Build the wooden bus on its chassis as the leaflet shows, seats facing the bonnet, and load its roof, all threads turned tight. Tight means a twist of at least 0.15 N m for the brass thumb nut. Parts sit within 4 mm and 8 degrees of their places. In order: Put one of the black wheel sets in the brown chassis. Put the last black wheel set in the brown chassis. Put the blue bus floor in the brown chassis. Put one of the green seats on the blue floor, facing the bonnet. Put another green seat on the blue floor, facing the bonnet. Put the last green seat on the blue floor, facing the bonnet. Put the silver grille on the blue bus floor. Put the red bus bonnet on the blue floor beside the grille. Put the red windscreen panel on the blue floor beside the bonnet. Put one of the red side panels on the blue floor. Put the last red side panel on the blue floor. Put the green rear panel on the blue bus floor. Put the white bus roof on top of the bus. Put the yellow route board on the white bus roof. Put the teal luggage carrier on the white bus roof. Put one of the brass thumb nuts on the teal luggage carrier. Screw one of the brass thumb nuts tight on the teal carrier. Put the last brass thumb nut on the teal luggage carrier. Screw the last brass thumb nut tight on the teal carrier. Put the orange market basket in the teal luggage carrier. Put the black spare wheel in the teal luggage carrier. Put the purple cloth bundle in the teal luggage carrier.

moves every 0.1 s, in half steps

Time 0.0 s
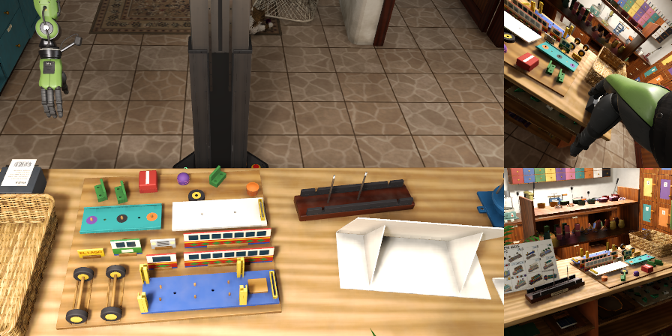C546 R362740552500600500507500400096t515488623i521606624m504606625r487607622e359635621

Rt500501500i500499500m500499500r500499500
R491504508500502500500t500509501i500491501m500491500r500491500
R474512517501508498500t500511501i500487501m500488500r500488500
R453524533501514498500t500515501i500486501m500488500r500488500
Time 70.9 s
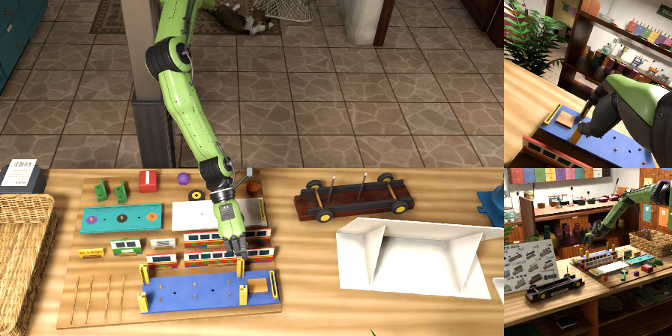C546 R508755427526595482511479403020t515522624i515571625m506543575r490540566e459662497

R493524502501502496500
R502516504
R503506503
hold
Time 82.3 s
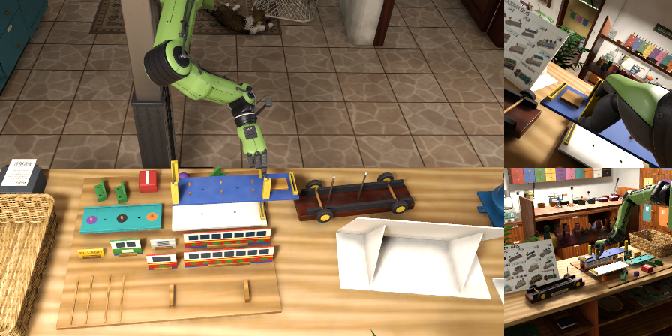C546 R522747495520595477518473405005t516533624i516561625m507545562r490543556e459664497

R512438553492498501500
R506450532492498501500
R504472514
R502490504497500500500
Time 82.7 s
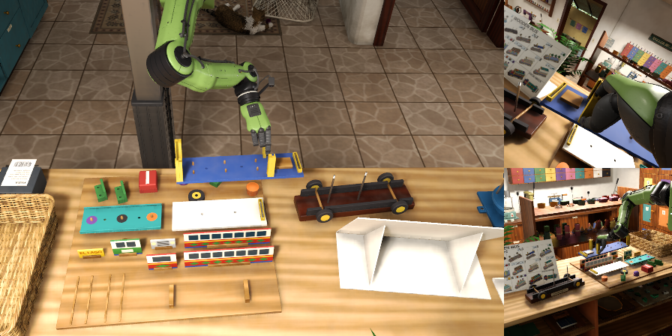C546 R524737503521594472519468407005t516533624i516561625m507545562r490543556e461664497

hold
hold
hold
B506500500
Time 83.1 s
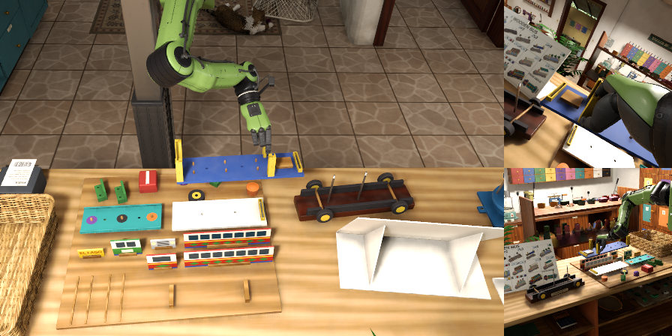C546 R524737503521594472519468407005t516533624i516561625m507545562r490543556e461664497

B515500501
B527500502
B537500504
B547500505
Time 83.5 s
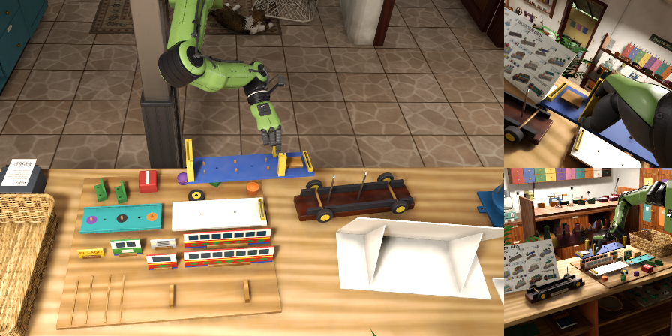C546 R534737504522594472519468407005t516533624i515561625m507545562r490543556e471664497

B555500506
B561500506
B565500506
B568501506
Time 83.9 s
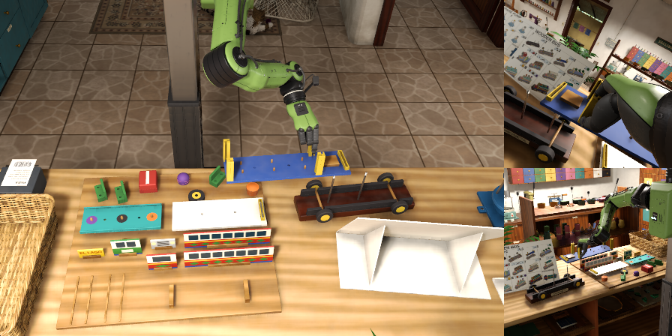C546 R557737506522594473520468407005t516533624i515561625m507545562r490543556e498664499

B569501507
B567500505
B563500504
B558500505
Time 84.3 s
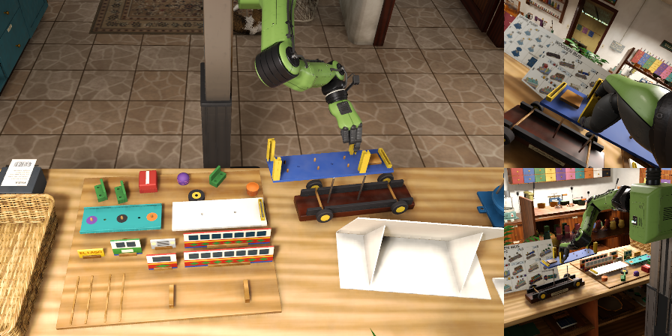C546 R592737510522594473522468408005t516533624i515561625m507545562r490543556e529664502

B551500506
B543500504
Rt497513496 B533500504
B522500502
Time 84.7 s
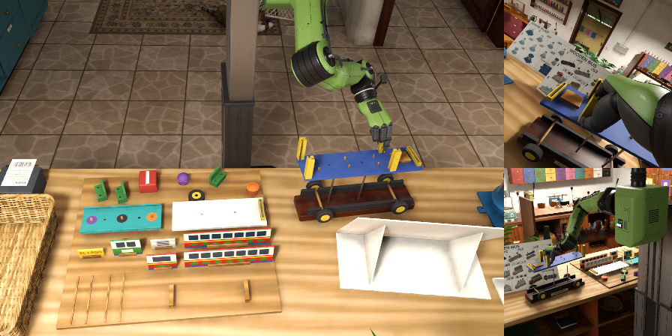C546 R612737513522594473523468408005t516533624i515561625m507545562r490543556e549664503

B511500501
hold
hold
hold
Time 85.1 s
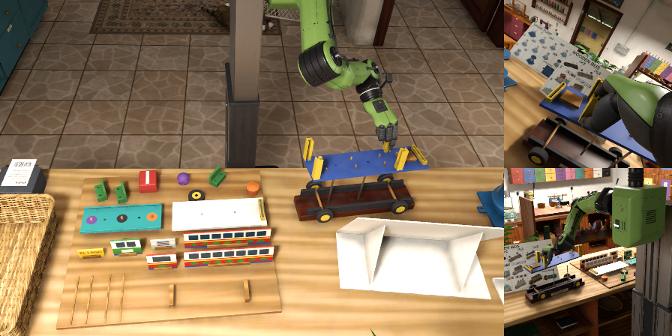C546 R615737513523594473523468408005t515533624i515561625m507545562r490543556e552664504

hold
hold
R511520502508504499500
R517538502515508498500
